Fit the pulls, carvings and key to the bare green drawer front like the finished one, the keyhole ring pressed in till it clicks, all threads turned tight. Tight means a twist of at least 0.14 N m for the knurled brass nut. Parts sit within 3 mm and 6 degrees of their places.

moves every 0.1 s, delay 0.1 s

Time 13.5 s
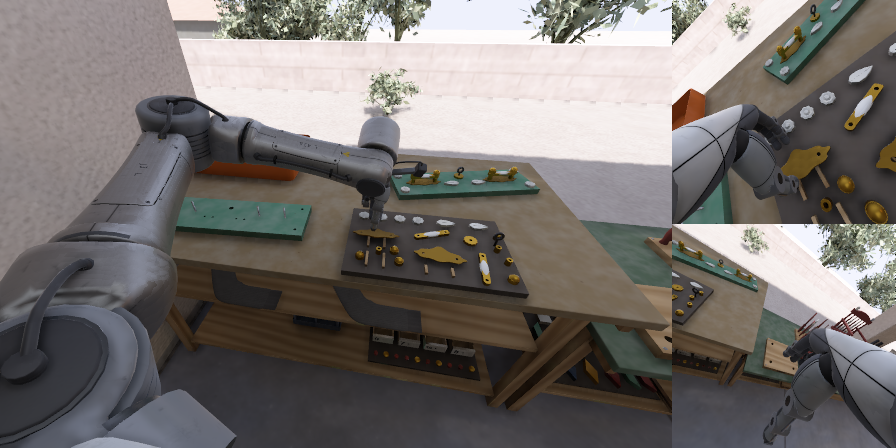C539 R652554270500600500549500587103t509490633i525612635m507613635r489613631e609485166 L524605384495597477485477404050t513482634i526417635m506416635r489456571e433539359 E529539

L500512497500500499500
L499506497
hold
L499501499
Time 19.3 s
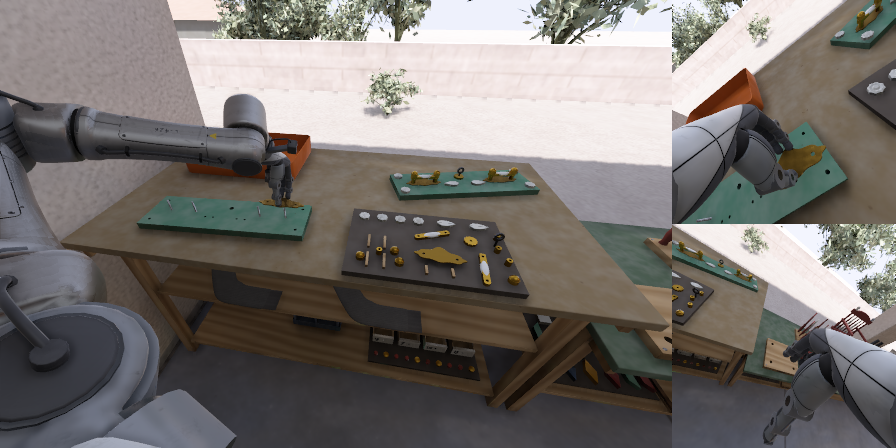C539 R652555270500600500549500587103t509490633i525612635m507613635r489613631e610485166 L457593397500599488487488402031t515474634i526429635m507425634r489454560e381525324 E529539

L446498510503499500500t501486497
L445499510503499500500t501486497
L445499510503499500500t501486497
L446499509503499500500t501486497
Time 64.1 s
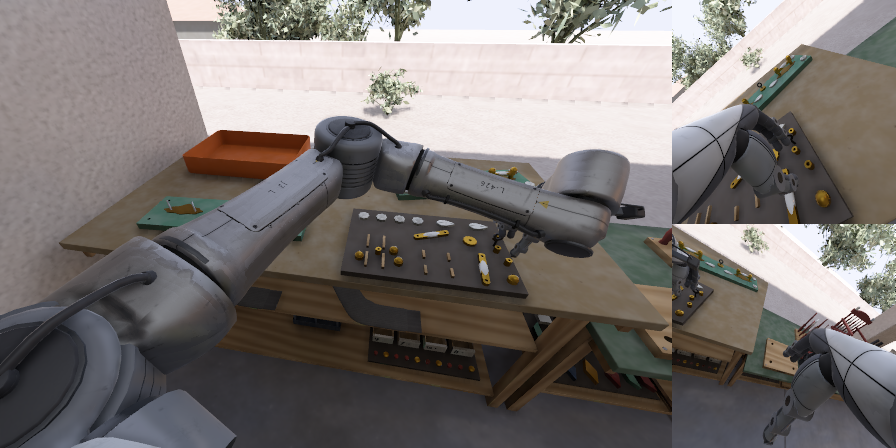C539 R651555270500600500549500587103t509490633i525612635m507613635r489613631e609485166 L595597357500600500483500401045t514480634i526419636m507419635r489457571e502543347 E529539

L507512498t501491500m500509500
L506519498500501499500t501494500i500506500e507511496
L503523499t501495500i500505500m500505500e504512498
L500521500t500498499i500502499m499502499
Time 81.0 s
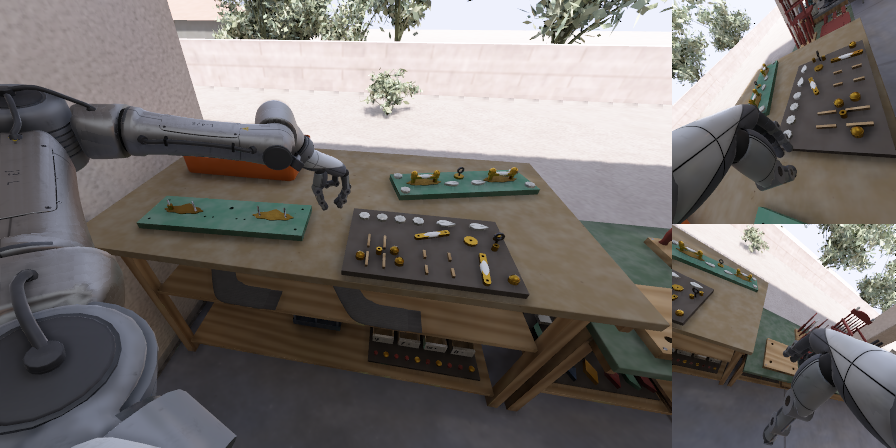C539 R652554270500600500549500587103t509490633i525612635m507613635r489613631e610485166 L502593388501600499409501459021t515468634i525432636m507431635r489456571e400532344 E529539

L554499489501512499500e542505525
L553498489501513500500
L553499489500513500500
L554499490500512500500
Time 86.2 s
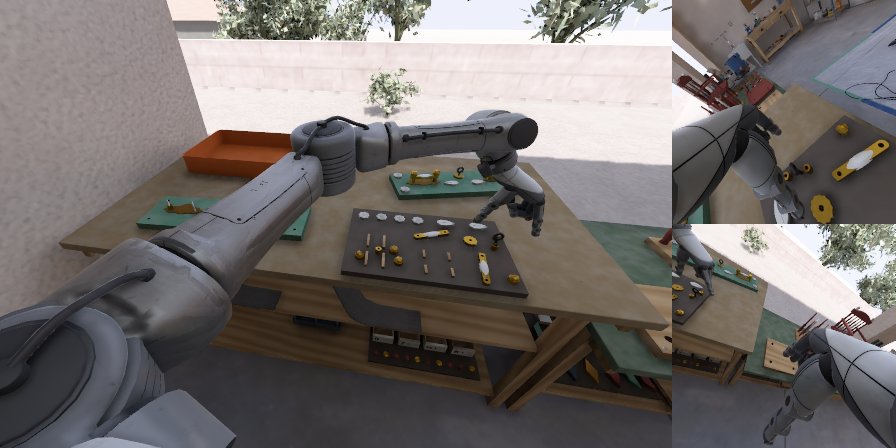C539 R651554270500600500549500587103t509490633i525612635m507613635r489613631e609485166 L598596370500600500406500533073t509510633i516388634m507453580r489456571e493545352 E529539

L498497500500493500500t501493501i500508501
L498495500500489499500t502490501i500510501
L497494501500488499500t502490500i500509500
L495498503500492500500t502491500i500510500
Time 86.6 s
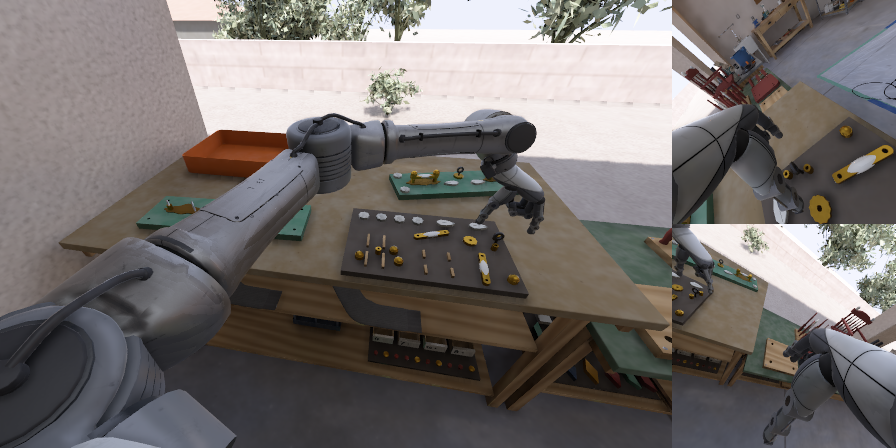C539 R651554270500600500549500587103t509490633i525612635m507613635r489613631e609485166 L598595371500600500402500522059t510501634i516398636m507453580r489456571e489543353 E529539

L495503504t502491500i500510500
L496504503t502490500i500510500
Lt502490500i500510500
Lt502490500i500511500
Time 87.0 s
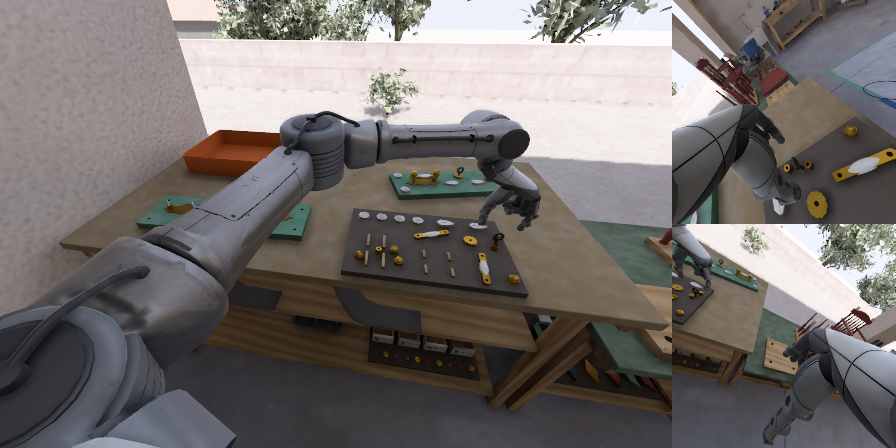C539 R652555270500600500549500587103t509490633i525612635m507613635r489613631e609485166 L597596372500600500401500517040t512489634i516412636m507453580r489456571e488543354 E529539

Lt502491500i500511500
L499499499t501492500i500511500
Lt501493500i500506500
Lt502492500i500506500
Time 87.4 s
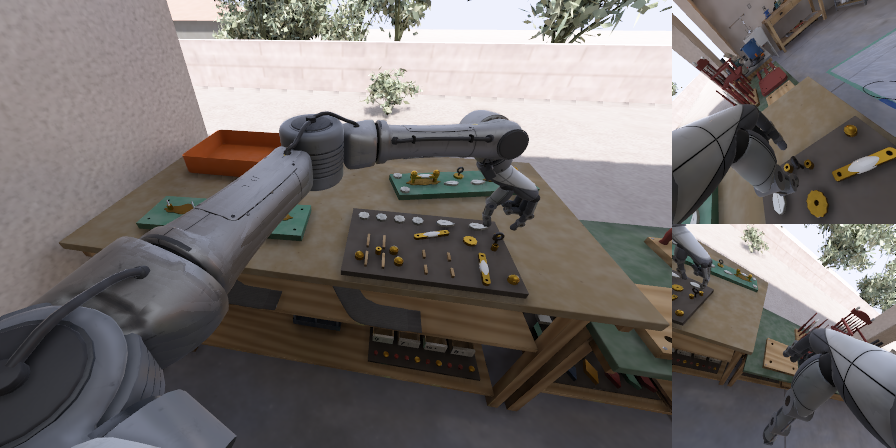C539 R651554270500600500549500587103t509490633i525612635m507613635r489613631e609485166 L597596372500600500402500517022t514478634i517425636m507453580r489456571e488543354 E529539

Lt500501500i500503500
Lt500497499i500508498m500500499r500500499
Lt500499500i499502500m500500501r500500501
Lt501496500m500500501r500500501
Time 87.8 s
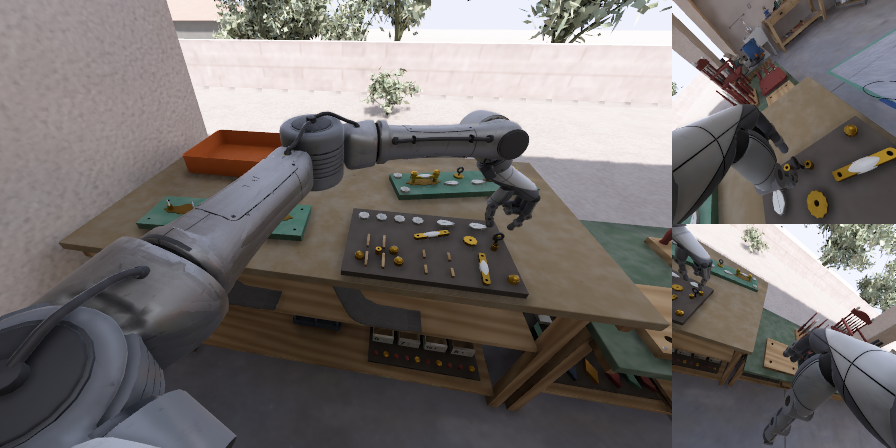C539 R651554270500600500549500587103t509490633i525612635m507613635r489613631e609485166 L597596372500600500402500517015t515473634i517432635m507453580r489456571e488543354 E529539

Lt501497501
L498499499t500499500i500502499
L498501496t500498500i500500499
L497503492t500498500
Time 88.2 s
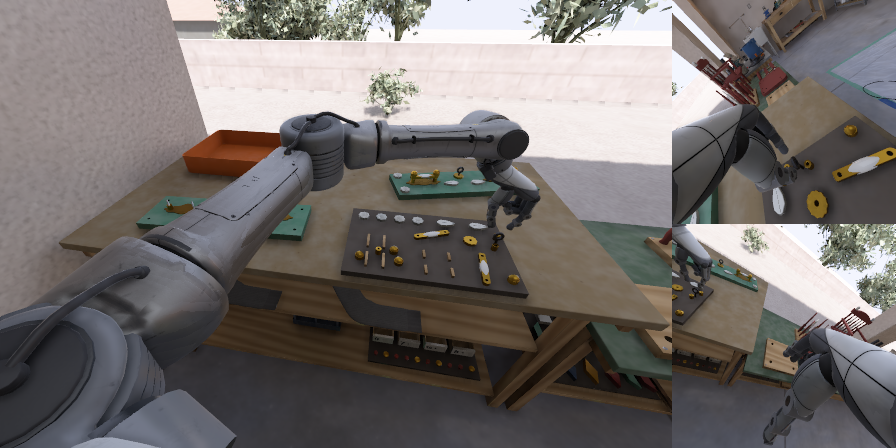C539 R651554270500600500549500587103t509490633i525612635m507613635r489613631e609485166 L597597372500600500402500517012t515471634i516432635m507453581r489456572e488543354 E529539

L497511491
L497519492500499500500e499508501
Re503501502 L497523495e500510500
L498521497e501511500
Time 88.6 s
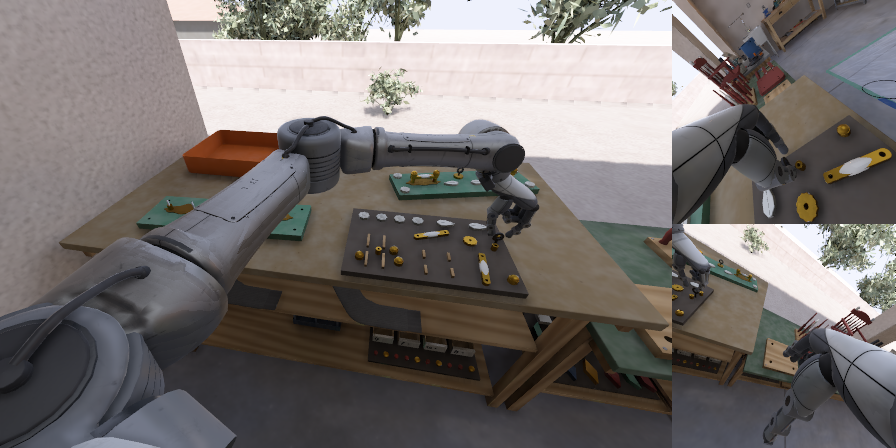C539 R651555270500600500549500587103t509490633i525612635m507613635r489613631e609485166 L596604369500600500401500517011t515469634i516431635m507453581r489456572e486547354 E529539

L499517499
L499509500
L498505500
hold
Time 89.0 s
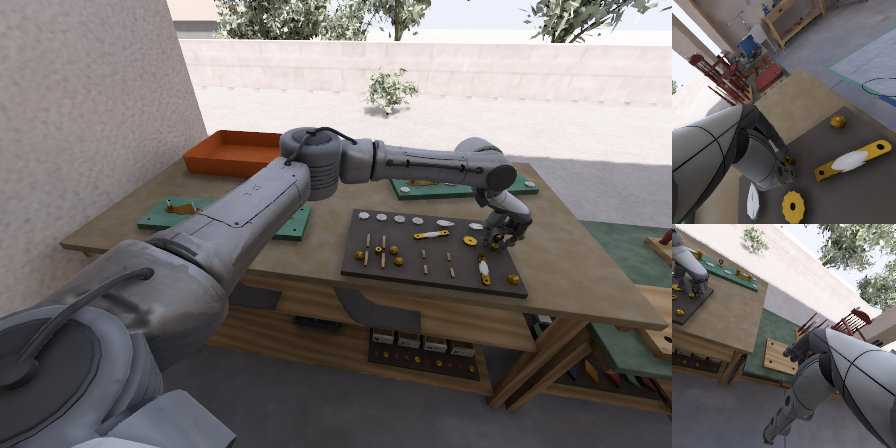C539 R651555270500600500549500587103t509490633i525612635m507613635r489613631e609485166 L596610369500600500401500517011t515469634i516431635m507453581r489456572e486549354 E529539

L499500499
hold
hold
hold
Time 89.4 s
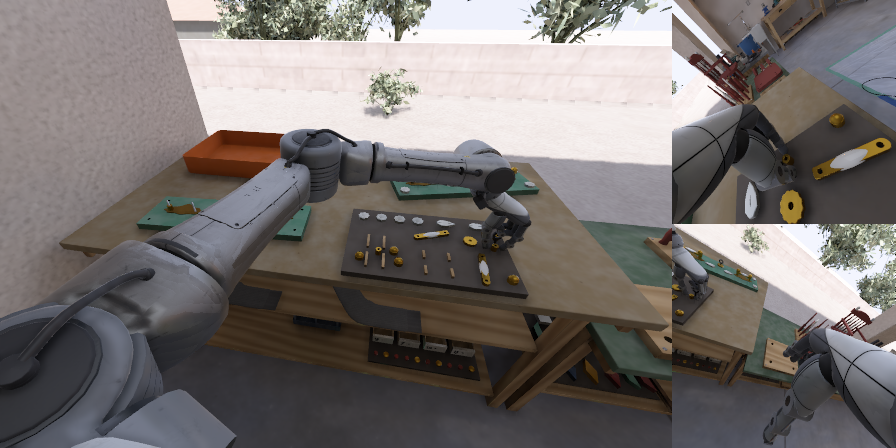C539 R652555270500600500549500587103t509490633i525612635m507613635r489613631e609485166 L596610369500600500401500517011t515469634i516431635m507453581r489456572e487550354 E529539

Lt501497500i500501501
Lt501495500i500503501
Lt501495500i501504500
Lt501495500i501506500
Lt501496500i501506500
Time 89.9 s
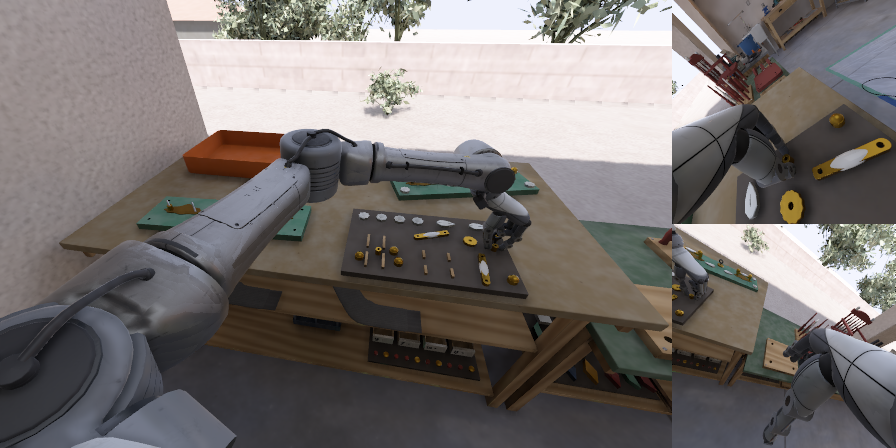C539 R652555270500600500549500587103t509490633i525612635m507613635r489613631e609485166 L596610369500600500401500517003t516463634i517435636m507453581r489456572e487550354 E529539

Lt500498500i500503500
Lt500496498i500504498m500500499r500500499
Lt501491497i501508497m500500497r500500497
Lt501490497i502509497m500500496
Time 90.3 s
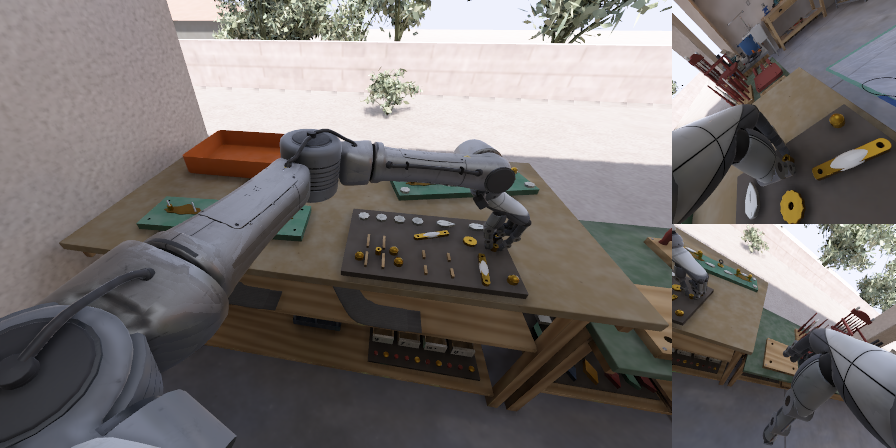C539 R652555270500600500549500587103t509490633i525612635m507613635r489613631e609485166 L596610369500600500401500517001t516462634i517437635m507453580r489456570e487550354 E529539

Lt501490497i502509497r500500497
Lt500490497m500500497r500500497
Lt501491497i501510497m500500497r500500497
L499497499t501491497m500500497r500500497
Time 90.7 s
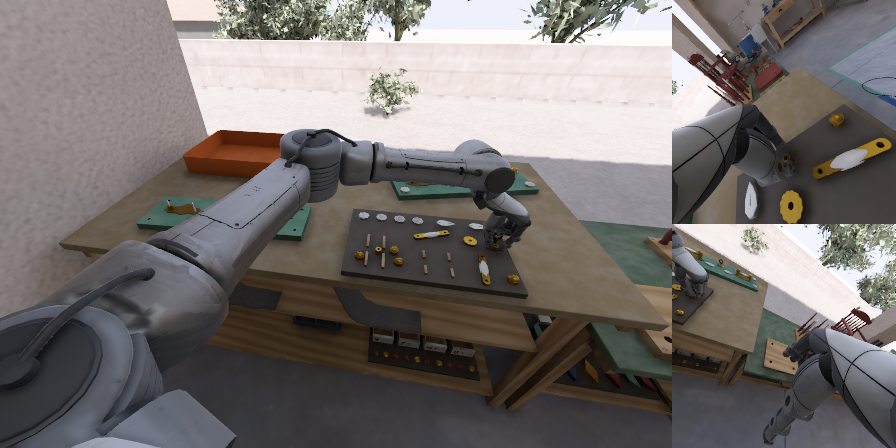C539 R651555270500600500549500587103t509490633i525612635m507613635r489613631e609485166 L596610369500600500401500517001t517461634i518437635m507453575r489456566e487550354 E529539

L499495499t501491497m500500497r500500497
L498491500
L498486500t500491498m500500497r500499497
L499482500t500491498m500500497
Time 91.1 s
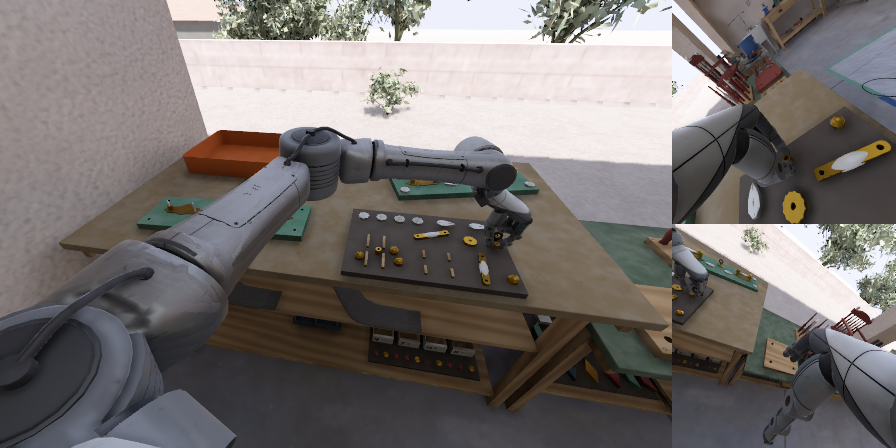C539 R651555270500600500549500587103t509490633i525612635m507613635r489613631e609485166 L596607369500600500401500517001t517462634i517437636m507453572r489456563e486548354 E529539

L499483499t501490497i501509497m500500497
L498487499t501490497m500499497r500499499
L498493500
L499496500
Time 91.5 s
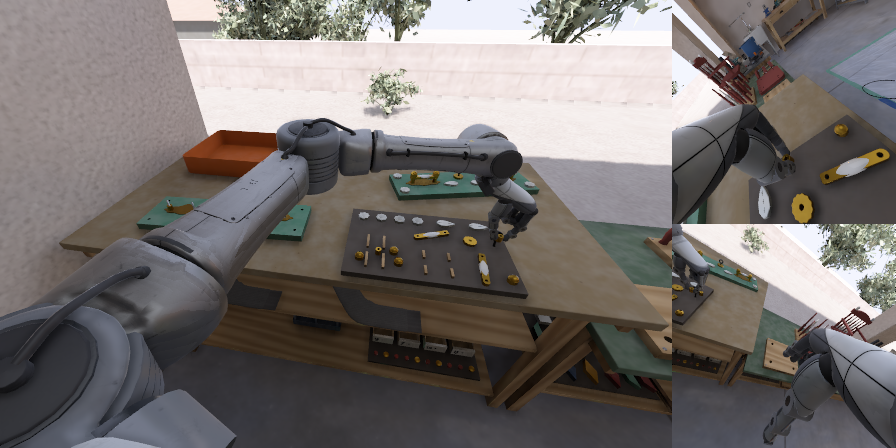C539 R651555270500600500549500587103t509490633i525612635m507613635r489613631e609485166 L596602369500600500401500516001t517462634i517437636m507452568r489455561e486545355 E529539

Lt501490497r499499499
Lt501490497
Lt501490497
Lt501491497
L498496499t501491497
L498490499t501491497
